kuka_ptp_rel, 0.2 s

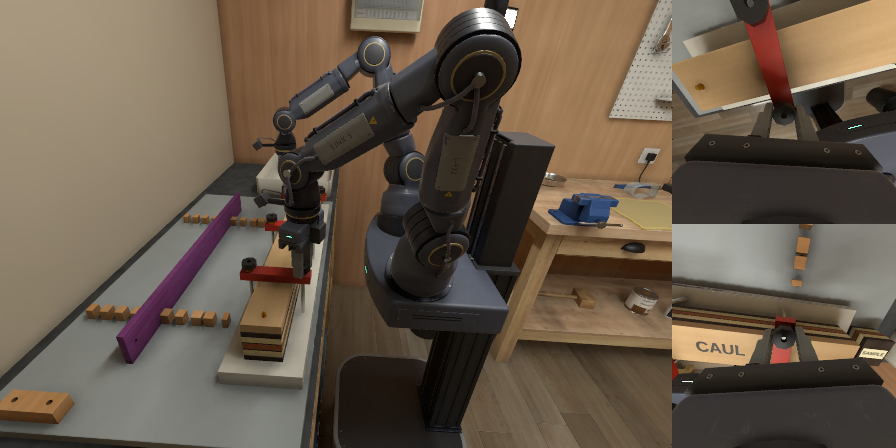R joints -20 24 -21 103 -14 55 -3, 445 -221 182, 0 0 -100, 21 -98 0, 32. L joints 11 7 18 125 -27 54 4, 331 220 182, 0 0 -100, -34 -94 0, 30. Torso joints 586. Base. Camera 255 778 590, 2 -88 -47, -100 -4 4

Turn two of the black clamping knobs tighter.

R: PTP_REL {A1 -4.70, A2 1.02, A3 -6.06, A4 -0.07, A5 3.09, A6 -0.51, A7 22.94}
R: GRIP(1.2)
L: PTP_REL {A1 6.89, A2 0.30, A3 7.22, A4 0.03, A5 -0.85, A6 0.39, A7 -24.94}
L: GRIP(1.3)
